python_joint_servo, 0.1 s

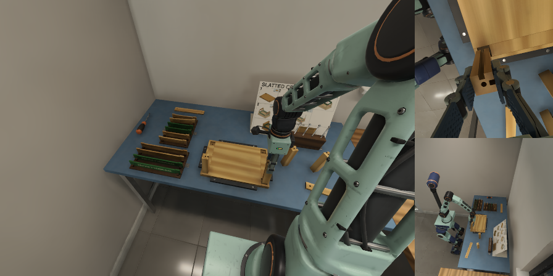R joints 9 19 10 123 -12 44 -80, 394 -31 131, -9 -9 -99, 100 -1 -9, 27. Torso joints 368. Base. Head 12 48. Camera -3 151 694, 66 14 -74, 20 -98 0
arm.servo_j([0.161, 0.332, 0.167, 2.154, -0.215, 0.765, -1.400])
arm.gripper.move(0.027)
torso.move(0.368)
base.move(0.000, 0.000, 0.000)
head.move(0.205, 0.836)

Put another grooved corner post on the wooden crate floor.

arm.servo_j([0.157, 0.345, 0.165, 2.157, -0.220, 0.750, -1.391])
arm.gripper.move(0.000)
